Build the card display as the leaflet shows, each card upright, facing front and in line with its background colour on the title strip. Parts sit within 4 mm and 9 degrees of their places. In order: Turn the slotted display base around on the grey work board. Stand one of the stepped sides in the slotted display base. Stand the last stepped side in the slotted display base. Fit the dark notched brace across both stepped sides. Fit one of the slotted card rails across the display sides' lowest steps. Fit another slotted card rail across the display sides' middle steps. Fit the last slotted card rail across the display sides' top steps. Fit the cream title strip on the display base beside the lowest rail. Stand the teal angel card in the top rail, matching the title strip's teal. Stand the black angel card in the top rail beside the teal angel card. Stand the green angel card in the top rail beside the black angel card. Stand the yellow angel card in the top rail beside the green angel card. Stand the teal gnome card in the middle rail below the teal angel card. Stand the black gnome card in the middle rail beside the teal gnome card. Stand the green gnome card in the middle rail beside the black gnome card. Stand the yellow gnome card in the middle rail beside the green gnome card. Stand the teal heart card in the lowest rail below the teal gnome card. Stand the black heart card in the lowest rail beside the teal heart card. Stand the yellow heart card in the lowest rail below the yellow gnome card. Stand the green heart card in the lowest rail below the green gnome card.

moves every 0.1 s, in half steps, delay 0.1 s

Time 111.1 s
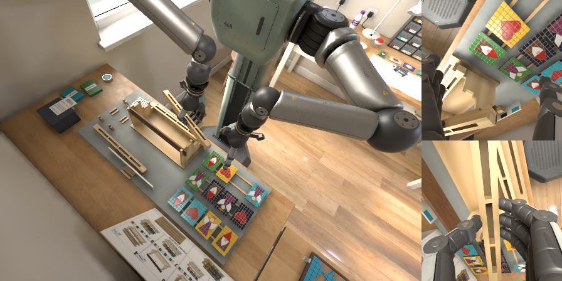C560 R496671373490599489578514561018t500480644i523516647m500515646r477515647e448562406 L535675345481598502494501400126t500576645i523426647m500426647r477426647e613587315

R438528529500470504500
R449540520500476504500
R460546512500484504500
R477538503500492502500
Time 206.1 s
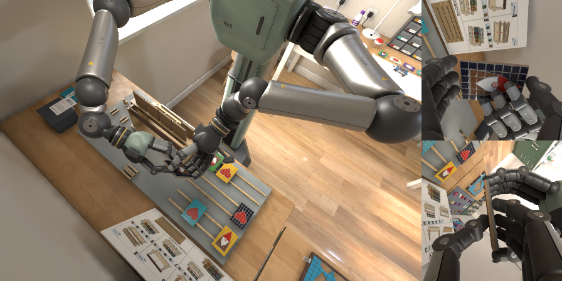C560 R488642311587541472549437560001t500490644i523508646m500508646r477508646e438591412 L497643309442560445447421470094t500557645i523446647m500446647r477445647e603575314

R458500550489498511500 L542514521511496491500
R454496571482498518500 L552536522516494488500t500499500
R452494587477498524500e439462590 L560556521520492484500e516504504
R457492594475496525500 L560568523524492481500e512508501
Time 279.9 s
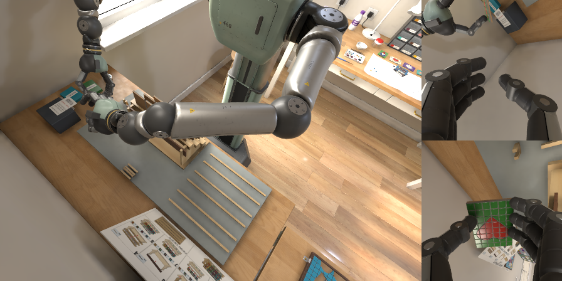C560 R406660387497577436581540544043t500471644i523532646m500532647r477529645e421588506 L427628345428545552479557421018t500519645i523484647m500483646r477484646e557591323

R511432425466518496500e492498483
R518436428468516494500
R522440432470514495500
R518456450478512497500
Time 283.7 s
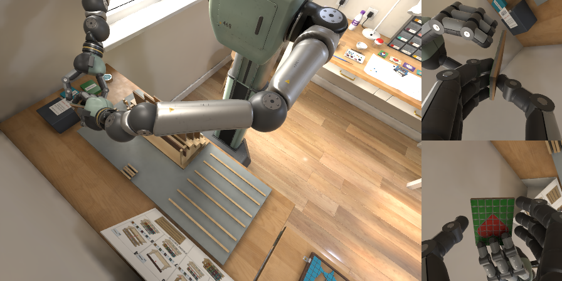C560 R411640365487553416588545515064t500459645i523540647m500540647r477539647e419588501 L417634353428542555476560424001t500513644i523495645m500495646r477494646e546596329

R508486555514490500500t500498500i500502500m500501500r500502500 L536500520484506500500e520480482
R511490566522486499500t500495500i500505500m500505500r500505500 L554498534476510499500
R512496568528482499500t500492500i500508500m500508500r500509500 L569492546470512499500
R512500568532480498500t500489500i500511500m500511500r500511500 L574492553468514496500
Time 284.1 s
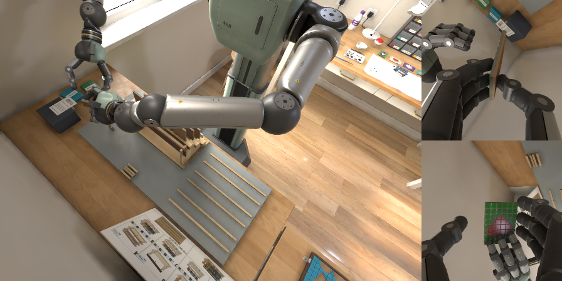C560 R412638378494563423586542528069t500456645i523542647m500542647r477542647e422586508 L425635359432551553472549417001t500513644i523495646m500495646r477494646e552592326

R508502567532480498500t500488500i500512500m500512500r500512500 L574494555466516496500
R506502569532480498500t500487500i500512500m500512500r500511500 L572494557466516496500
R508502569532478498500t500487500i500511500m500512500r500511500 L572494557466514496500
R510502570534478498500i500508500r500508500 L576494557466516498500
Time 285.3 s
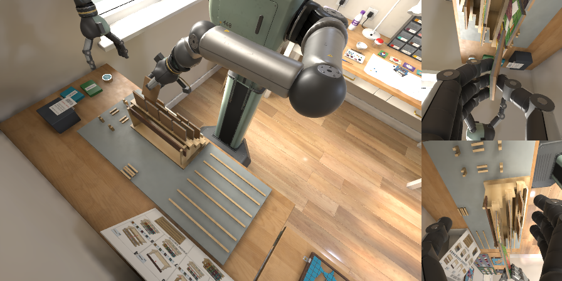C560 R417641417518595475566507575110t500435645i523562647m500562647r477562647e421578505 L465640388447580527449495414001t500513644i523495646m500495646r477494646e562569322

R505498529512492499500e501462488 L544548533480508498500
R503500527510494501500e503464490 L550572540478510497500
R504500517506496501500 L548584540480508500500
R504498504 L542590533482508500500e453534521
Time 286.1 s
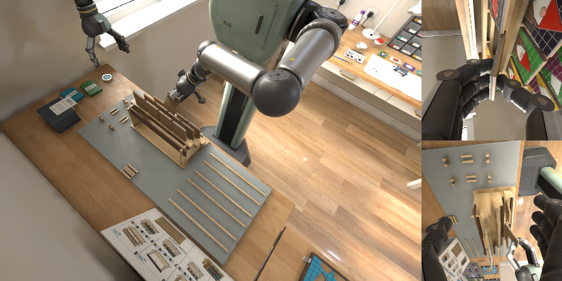C560 R417641422520597485562500579110t500435645i523562647m500562647r477562647e422570504 L481673400450586511440475424001t500513644i523495646m500495646r477494646e546580329

L504544504
L502522502
L502508500
hold
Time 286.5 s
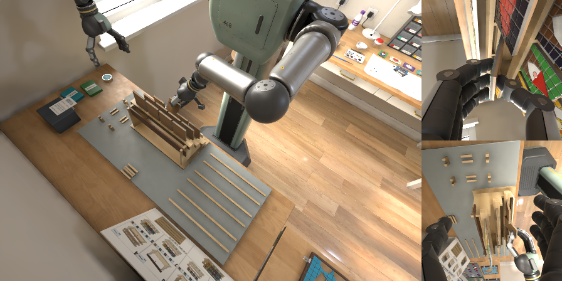C560 R418641423520597485562500579110t500435645i523562647m500562647r477562647e422570504 L481682401451586510440474425001t500513644i523495646m500495646r477494646e544588330

hold
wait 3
L500496502
R504498500
hold
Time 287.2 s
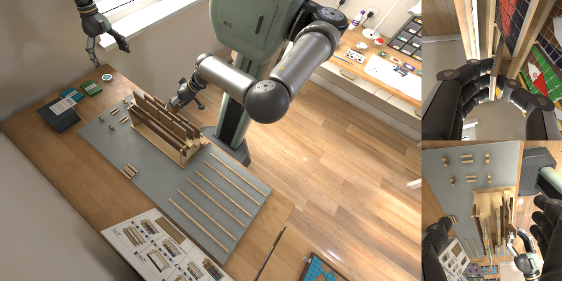C560 R418641422520597485562500579110t500435645i523562647m500562647r477562647e422570504 L481682401451586510440474425001t500513644i523495646m500495646r477494646e544588330

hold
L508508499508506499500
L512514499514510500500
L510514497512506501500
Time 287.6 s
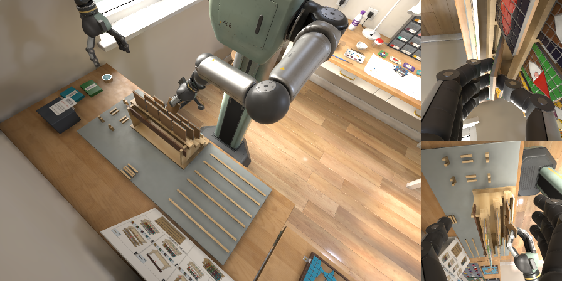C560 R418641423520597485562500579110t500435645i523562647m500562647r477562647e422570504 L481682401451586513438476425001t500513644i523495646m500495646r477494646e546589329

L506510499
L508504501500502500500e502502500
L510502503500504498500e500494500
L500500500505504489500
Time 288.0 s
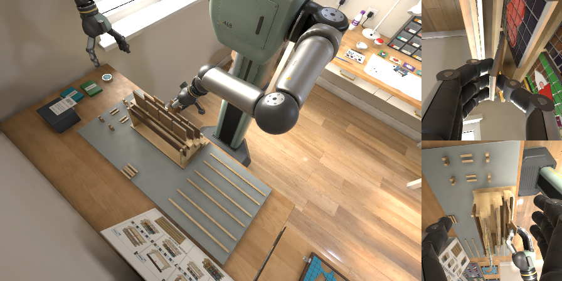C560 R418641422520597485562500579110t500435645i523562647m500562647r477562647e422570504 L482685401452586518436480426001t500513644i523495646m500495646r477494646e551592326

L491500493508502479500
L487502492505496478500
L487504494498492486500
Li500514493
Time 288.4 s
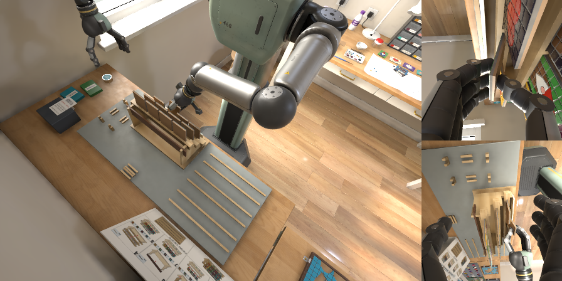C560 R418641422520597485562500579110t500435645i523562647m500562647r477562647e422570504 L481685400462590522434490426001t500513644i523495646m500495646r477494646e548590328

L500498500
hold
hold
L498502496495492506500t500481491i500511495m500510496r500509497
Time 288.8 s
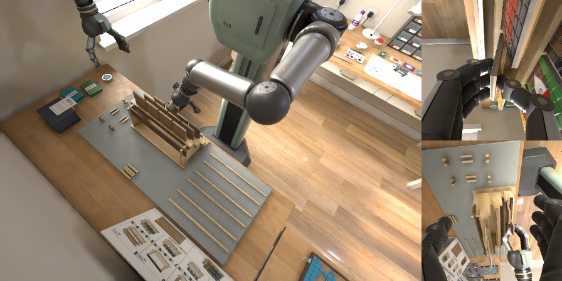C560 R418641423520597485562500579110t500435645i523562647m500562647r477562647e422570504 L479686400464591520435491425001t500513644i523495646m500495646r477494645e545589330

L493506493491484509500t500493498i500504499m500503499r500503499
L493504493487484509500t500501500i500499500m500499500r500499500
L493500493483488506500
L493498491483488506500t500500499i500499500m500499500r500498500
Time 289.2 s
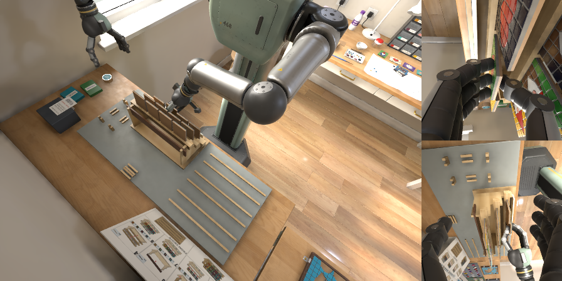C560 R418641422520597485562500579110t500435645i523562647m500562647r477562647e422570504 L478687399458590512442484420003t500516645i523495646m500494646r477494646e543590331

L495496493483488506500t500498499i500501500m500501500r500501500
L498494498485492506500t500499499i500500499m500499500r500499500
L502492500489494507500t500502499i500496499m500496500r500496500
L504484500m500495499
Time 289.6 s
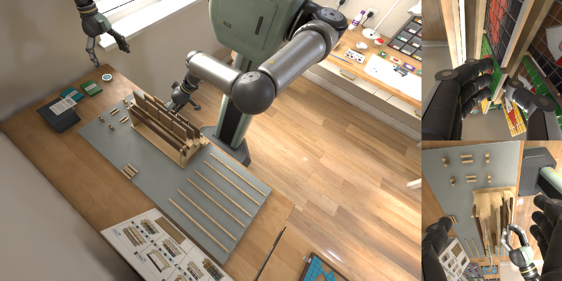C560 R418641422520597485562500579110t500435645i523562647m500562647r477562647e422570504 L476686397454589498449472418007t500517645i523492647m500493646r477493646e536589337

L504472500t500502498i500497499
L506456499t500501500i500498500m500497500r500497500
L511440493t500502501i500494501m500494501r500494501e505452494
L521432478500500498500t500506501i500490501m500491501r500491501
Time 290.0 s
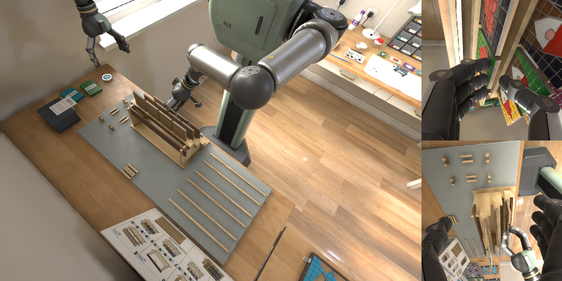C560 R418641422520597485562500579110t500435645i523562647m500562647r477562647e422570504 L476681397453588495451469418013t500519643i523489645m500488646r477489646e536585337

L534430464503502494500t500509501i500488501m500489501r500488501
L548436447505504493500t500512500i500488500m500488500r500487500
L560442430505504491500t500513500i500488500m500488500r500487500
L565448425507504489500t500513500i500488500m500488500r500488500
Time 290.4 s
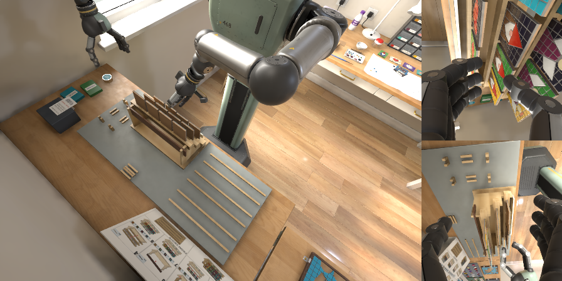C560 R418642423520597485562500579110t500435645i523562647m500562647r477562647e422570504 L483666389456590497449472419031t500526645i523477647m500477647r477477647e546573330

L567452425507504489500t500513500i500488500m500488500r500488500e616468453
L567458425507504489500t500513500i500488500m500488500r500488500e619470463
L567464425505504489500t500513500i500488500m500488500r500488500
L567468423505504489500t500512500i500489500m500489500r500489500
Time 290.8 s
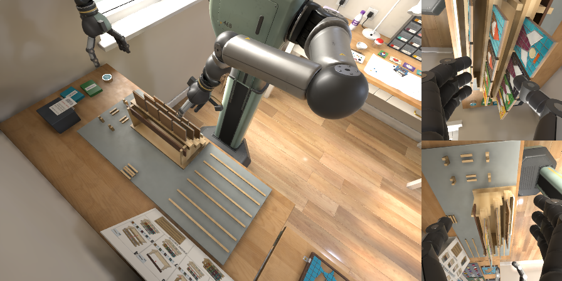C560 R418641422520597485562500579110t500435645i523562647m500562647r477562647e422570504 L497656372463593503445481419060t500541645i523463647m500463647r477463647e572566319

L570468419508504487500t500507500i500492500
L572470420508504487500t500503500
L570472419507504489500t500499500m500498500e594492505
L570472419507504489500t500499500
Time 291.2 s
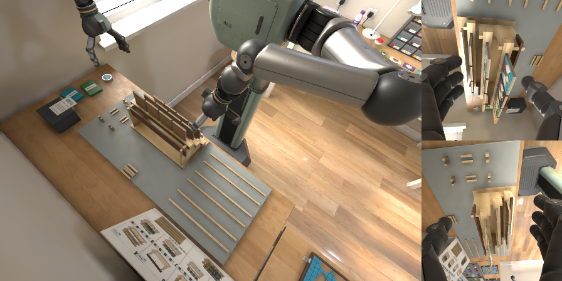C560 R418641422520597485562500579110t500435645i523562647m500562647r477562647e422570504 L512649355471595509441490420080t500551645i523453647m500453647r477453647e597564316

L567472425505504489500
L555478440505502491500
L539484456503502492500
L523492476
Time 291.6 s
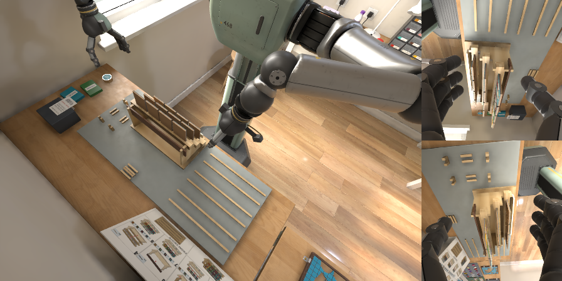C560 R418641422520597485562500579110t500435645i523562647m500562647r477562647e422570504 L525643339479597515438498421080t500550645i523452647m500452647r477452647e614564318

L507496493500500498500
L502498500
hold
hold
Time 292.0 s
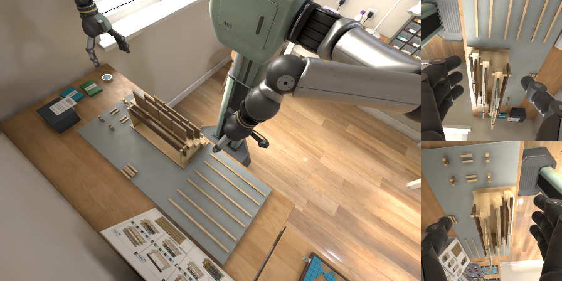C560 R418641422520597485562500579110t500435645i523562647m500562647r477562647e422570504 L528642336481597516438500422080t500550645i523452647m500452647r477452647e616563319

hold
hold
hold
hold
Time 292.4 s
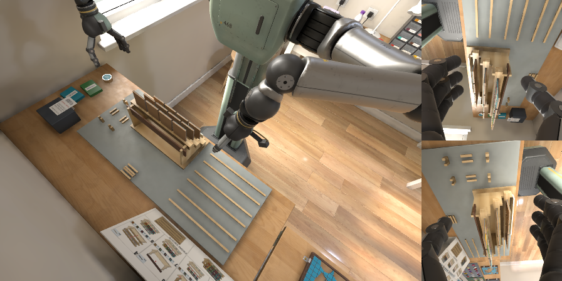C560 R418641422520597485562500579110t500435645i523562647m500562647r477562647e422570504 L528642336481597515438500422080t500550645i523452647m500452647r477452647e616563319

hold
hold
hold
hold
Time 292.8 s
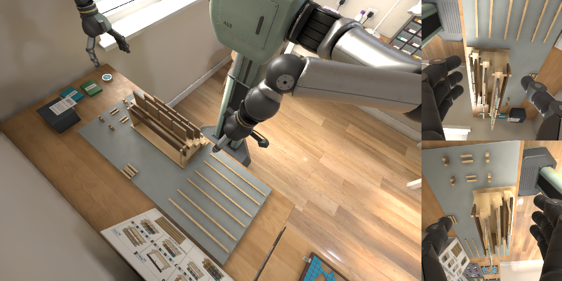C560 R418641422520597485562500579110t500435645i523562647m500562647r477562647e422570504 L528642336481597515438500422080t500550645i523452647m500452647r477452647e615563319

done
